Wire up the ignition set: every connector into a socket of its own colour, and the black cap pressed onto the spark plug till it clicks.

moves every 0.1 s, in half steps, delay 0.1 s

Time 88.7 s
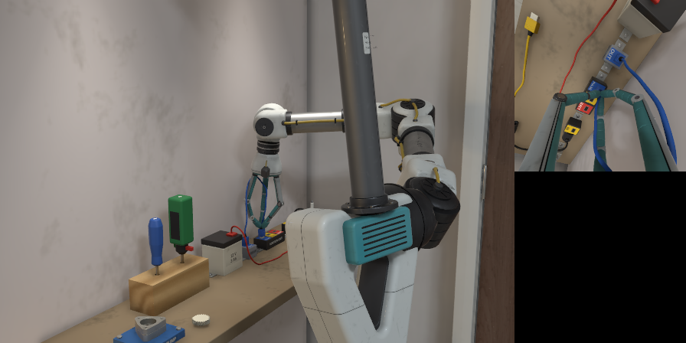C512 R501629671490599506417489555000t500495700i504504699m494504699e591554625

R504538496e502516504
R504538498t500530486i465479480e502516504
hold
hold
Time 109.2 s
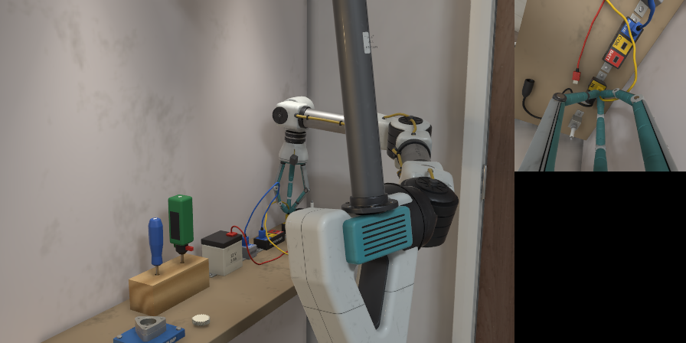C512 R521628701491599506417490555000t500494700i504503700m497503700e590565628

R502534498
R500538498
hold
R502528496
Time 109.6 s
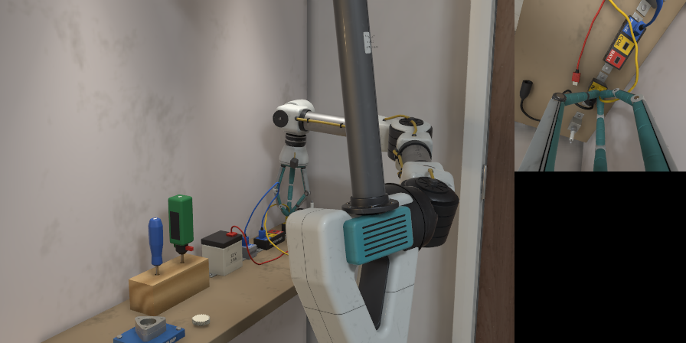C512 R521630701491599506417489555000t500494700i504503699m496503699e590566628

hold
hold
R500512496t500527488i468480482m532480482
R498496494t500516494i481488491m519488491
R499476492t500498498i501499498m499500498
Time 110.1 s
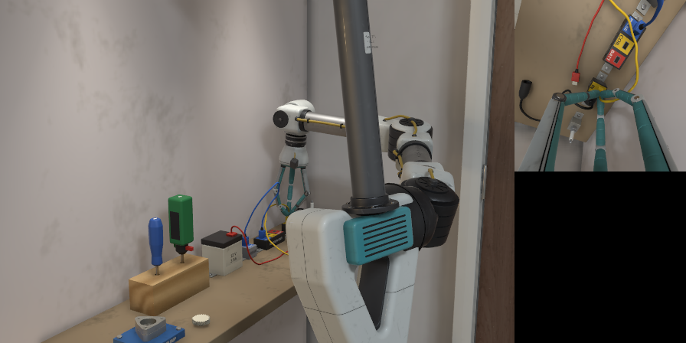C512 R521629701491599506417489555000t500494700i504504699m497503700e589566629

R503456490t500498500i503500500m497501500
R509428487t500492500i509503501m491504500e500472494
R520404479498502500500t500487501i514507501m487505500e503464492
R535408456488510493500t500488500i515509500m487507499e501460492
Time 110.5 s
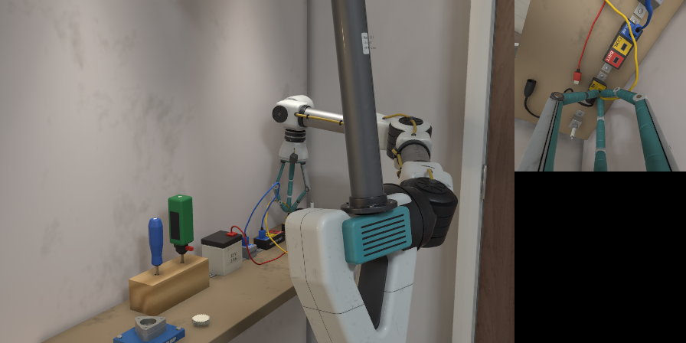C512 R522623700492600505417490555011t500488699i510505699m490506699e590562628

R545432435477518484500i508505500m493504500
R535464408468524478500i501501500m499501500
R514490389466526475500
R495506377466526473500i498499500
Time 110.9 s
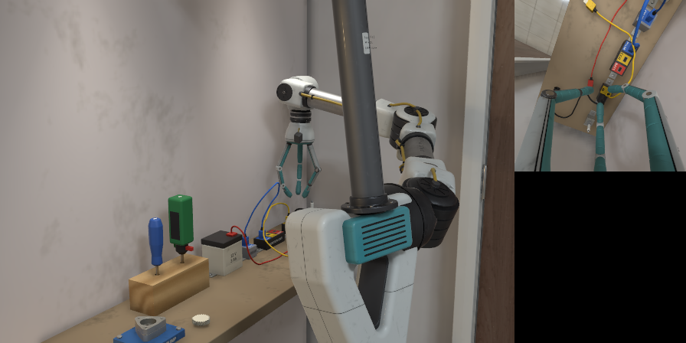C512 R529612689499600493423504563032t500478699i520511699m480511699e591558627

R485514375466526473500
R483516374466526471500
R481518374468526472500e471460492
R483526376468524470500e466458493
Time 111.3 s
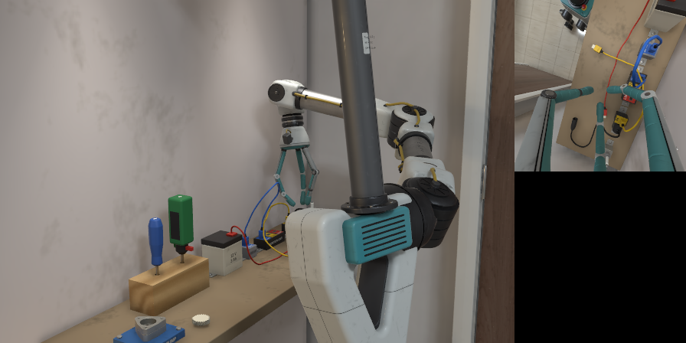C512 R527615667512596474435527571031t500478699i519511699m481511699e588557627

R485536383470524470500e468470496
R487554401472522470500
R490570425476520472500
R492574447482516477500
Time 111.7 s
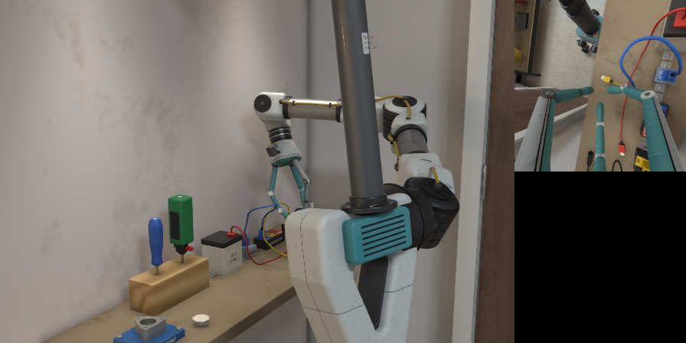C512 R526621648523587457451549572031t500478699i519511699m481511699e583554626

R495566464485512483500
R498542476
R499520488
hold
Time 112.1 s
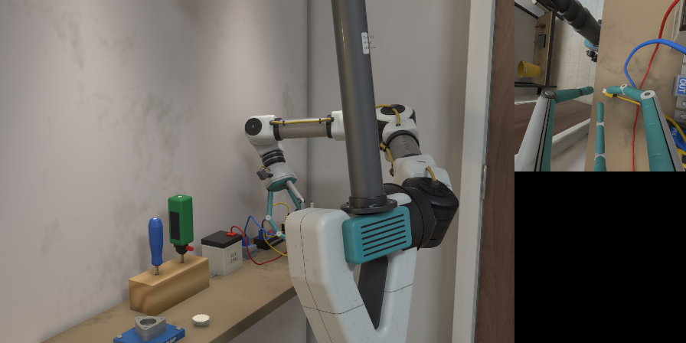C512 R525631642528581448461559571031t500478699i519511699m481511699e580558628

hold
hold
R498514494504490500500
R499532492508482499500
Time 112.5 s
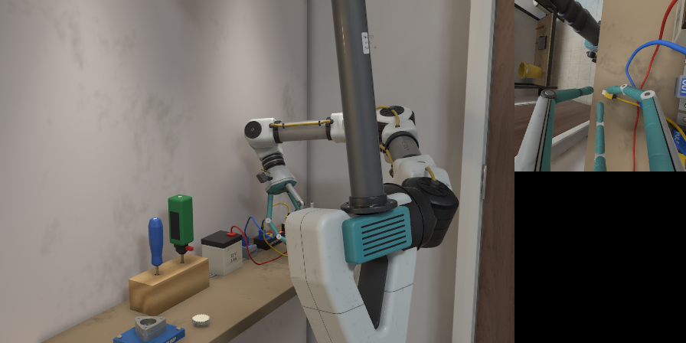C512 R525631642528581448461559571031t500478699i519511699m481511699e580558628

R499544490510478499500e488508503
R499546490508480497500
R501538492506486498500
R500530494t500502500i498499500m502499500
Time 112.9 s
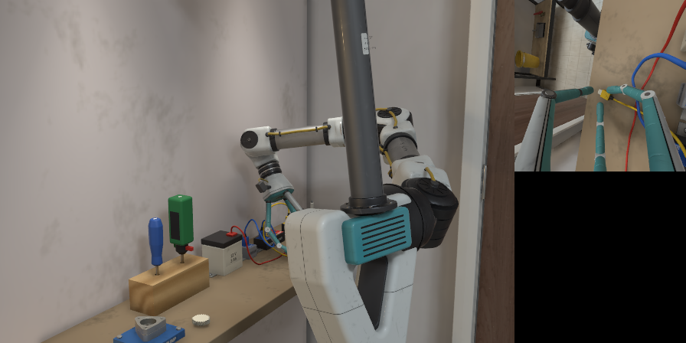C512 R525639641535582455454557569031t500478699i519511699m481511699e579559628

R502520496i497498499m503498499
Rt500507498i491495497m508495497
R500504496t500504500i497498500m503498500
R498502496t500503501i502502502m497502502
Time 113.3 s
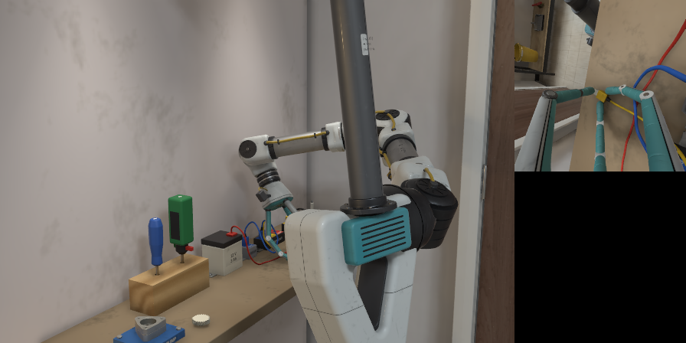C512 R526642641536583457453556568020t500483698i514507698m485508698e579561629

Rt500502501i503503501
Rt500504501
R500500498t500503499i496499499m505498499
Rt500507497i489495497m512495496
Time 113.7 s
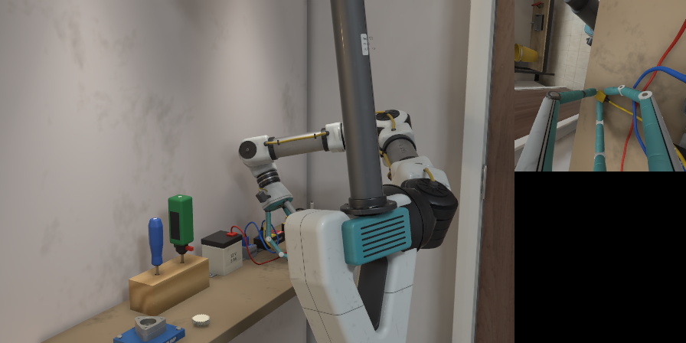C512 R525642641536583457453556568019t500487700i515508698m483508699e579561629

Ri490495498m510495497
Ri491495498m510495497
Rt500505499i489495497m511495497
Rt500506498i488495496m513495496
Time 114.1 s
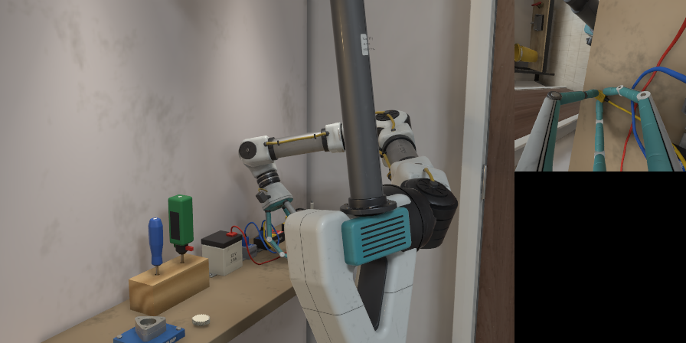C512 R526643641536583457453556568013t500490698i512505699m486506699e579561629

Rt500507498i486494495m515494495
R500488496t500509497i485493494m516493494
R500476496t500510497i484493494m517492494
R500460496t500510496i482492493m519492493
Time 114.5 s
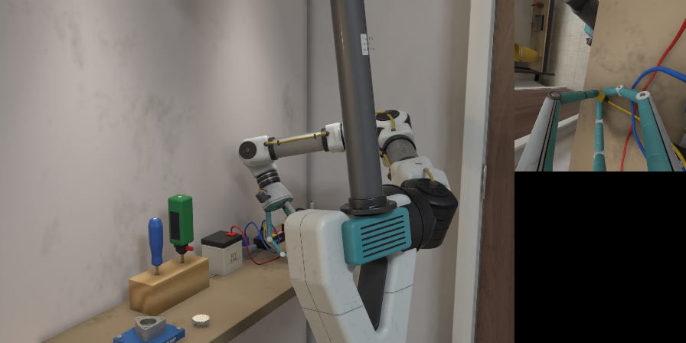C512 R526642641536583457453556568012t500491698i512505698m486506699e579560629

R500452498t500511496i482491493m520491493
R500460498
hold
hold
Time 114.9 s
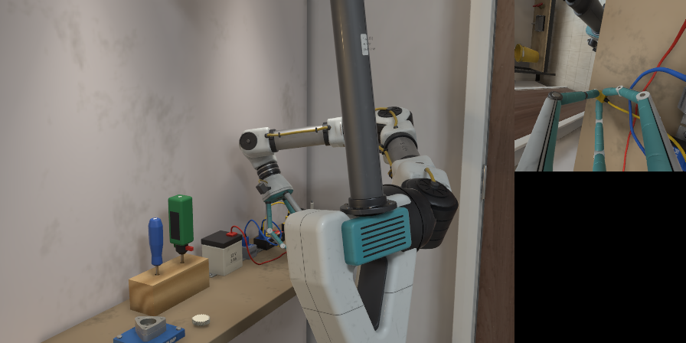C512 R526635641535583457453556568011t500491698i511505698m486505699e580558628

hold
hold
R496480504505498508500
R493464510513498519500
R493450516520496530500e559476486
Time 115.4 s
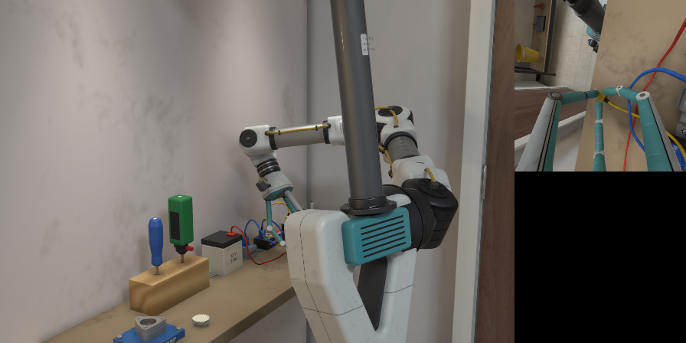C512 R525634642534584458451554568011t500491698i511505698m486505699e582557628

R495446516523496536500
R495446518525494538500
R495450518525494538500
R496454522527494538500
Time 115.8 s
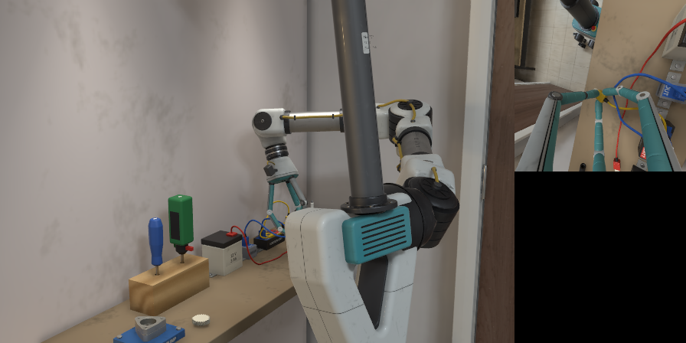C512 R523627646517594470441534573011t500491698i511505698m486505699e595554625

R496456526527494538500
R498462530527494536500
R499470534527492536500
R501480540527492536500
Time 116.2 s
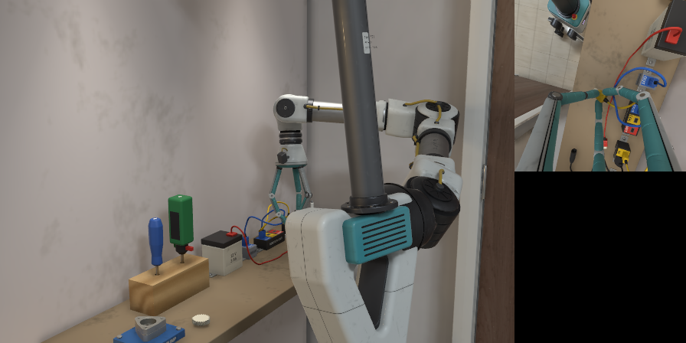C512 R521621651497599486433509574011t500491698i511505698m486504699e608556622

R503486542529494536500
R501492544529494536500
R499496542530494534500
R495500542530494534500
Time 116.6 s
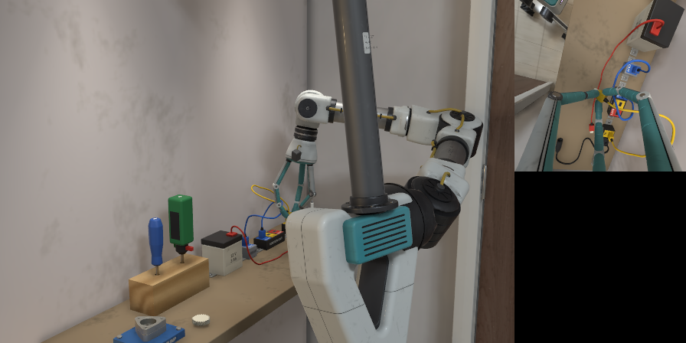C512 R520619660477597501431483570011t500491698i511505698m486504699e619563618

R489500539532494534500
R481502537532494534500
R475502534532494534500
R470504530532494534500
